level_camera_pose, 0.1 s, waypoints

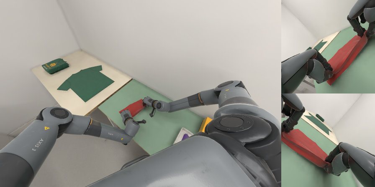R 39 704 440, -16 96 23, -63 -27 72, 0, tips 15 38 123, 24 52 125, 6 51 124, -14 43 56. L -109 703 329, -17 96 22, 44 27 -86, 0, tips 18 -36 123, 24 -50 125, 6 -42 122, -14 -43 56. Base. Camera 740, 0 78 63, 100 0 0
R510676360484596523437473572000t500500500i500500500m500500500r500500500 L473676332483596522544527414000t500500500i500500500m500500500r500500500 B500500500

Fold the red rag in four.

R514678354478593530439463570000t506531486i499482492m500487492 L477678327478593530542537417000t502472487i499517492m500507495r500501501 B500500499
